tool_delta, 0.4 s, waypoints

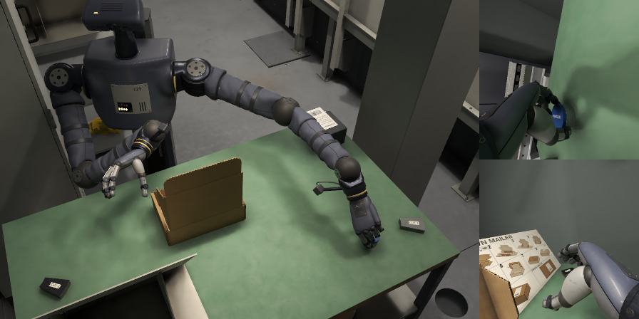R -315 975 829, 13 49 -86, -79 -47 -39, 83, tips 15 -2 124, 21 95 126, 4 96 126, -13 97 122, -27 94 107. L 380 1128 782, 50 87 -4, 7 0 100, 26, tips 15 -17 124, 15 -73 125, 6 -43 69, -10 -40 61, -21 -39 56. Base. Camera 1150, 0 71 70, 100 0 0

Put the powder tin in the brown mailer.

R499500499t500500500i500500500m500500500r500500500l499503498 L480500465500500500486t502474494i503525493m500500497r500500497l500500497 B500500500
